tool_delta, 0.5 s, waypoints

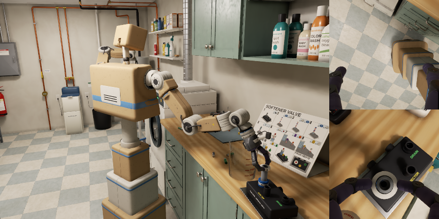R 407 510 920, 41 84 -35, -64 0 -77, 36, tips 0 -26 130, 0 26 131. L -265 366 2011, 0 100 0, 74 0 -68, 126, tips 0 75 146, 0 -74 147. Base. Camera 642, -1 26 97, 100 2 0

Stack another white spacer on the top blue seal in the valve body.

R477501535500500500485t500503499i500496499 L499500500500500500500 B500500499
